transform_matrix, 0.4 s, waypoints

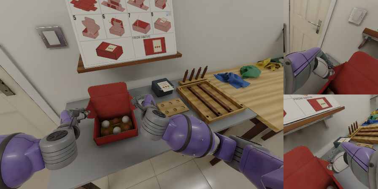R 522 -87 156, 66 49 -57, 60 -80 0, 0, tips 14 39 123, 23 52 125, 2 51 124, -10 43 55. L 519 135 156, 68 -46 -57, -56 -83 0, 0, tips 15 -39 124, 22 -51 125, 4 -50 124, -10 -42 56. Base. Head -15 42. Camera 163 -22 531, 72 -19 -67, -26 -97 0
right matrix: 0.456 0.600 0.658 0.522 0.347 -0.800 0.489 -0.087 0.820 0.005 -0.573 0.156; gripper: 0.000; thumb: 0.014 0.039 0.123; index: 0.023 0.052 0.125; middle: 0.002 0.051 0.124; ring: -0.010 0.043 0.055
left matrix: 0.476 -0.558 0.680 0.519 -0.323 -0.830 -0.456 0.135 0.818 -0.002 -0.575 0.156; gripper: 0.000; thumb: 0.015 -0.039 0.124; index: 0.022 -0.051 0.125; middle: 0.004 -0.050 0.124; ring: -0.010 -0.042 0.056
base: 0.000 0.000 0.000
head: -0.262 0.732

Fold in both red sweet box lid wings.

right matrix: 0.461 0.594 0.660 0.522 0.343 -0.805 0.484 -0.081 0.819 0.003 -0.574 0.155; thumb: 0.019 0.064 0.112; index: 0.021 0.040 0.119; middle: 0.005 0.041 0.118
left matrix: 0.479 -0.554 0.681 0.517 -0.319 -0.833 -0.453 0.129 0.818 0.000 -0.575 0.154; thumb: 0.017 -0.064 0.113; index: 0.020 -0.039 0.120; middle: 0.005 -0.040 0.118; ring: -0.010 -0.043 0.056
